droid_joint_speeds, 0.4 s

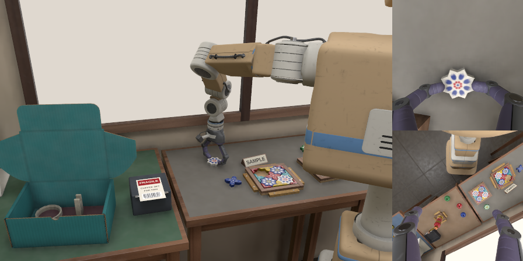R joints 156 -14 -128 67 -75 79 68, 343 -53 512, 0 0 -100, 0 100 0, 126, tips 0 -74 146, 0 74 147. L joints 74 66 -118 73 -47 5 -19, 304 560 7, 0 0 -100, 49 87 0, 44, tips 0 31 130, 0 -29 131. Torso joints 595. Base. Camera -889 173 732, 84 33 -43, 37 -93 1

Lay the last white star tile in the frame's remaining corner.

[0.00, 0.00, -0.01, 0.00, 0.00, 0.01, 0.00, 0.00, 0.000, 0.000, 0.000, 0.000, 0.000, 0.000, 0.24, 0.10, -0.09, 0.18, -0.13, -0.03, 0.03, 0.77, 0.000, 0.000, 0.000, 0.000, 0.002, -0.002, -0.001, 0.000, 0.000, 0.000]
